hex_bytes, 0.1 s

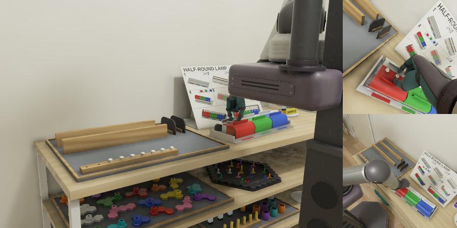R 260 291 1233, 0 100 0, -64 0 77, 10, tips 15 29 124, 15 65 126, 7 43 74, -10 40 66, -21 39 59. Base. Camera 369, 0 22 98, 100 -1 0

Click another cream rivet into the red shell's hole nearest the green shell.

87F8037CF800800800E1D800800800800800800800800800800800800800800800800800800
